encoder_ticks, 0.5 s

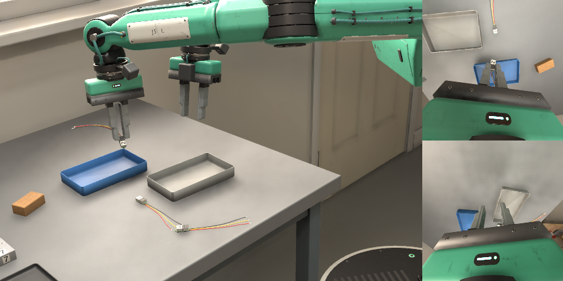R joints 90 9 -91 81 86 -77 20, 636 87 117, 12 17 -98, -79 61 1, 34. L joints 96 11 -110 41 102 -87 -46, 798 181 123, -3 13 -99, 96 28 1, 11. Torso joints 638. Camera 739 1360 631, -10 -90 -42, -99 13 -5
3067,2150,1008,2965,3023,1173,2276,34,3145,2174,794,2517,3214,1054,1530,11,638

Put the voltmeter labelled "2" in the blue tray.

3067,2151,1008,2965,3023,1173,2276,34,3133,2121,783,2463,3142,1122,1045,8,638
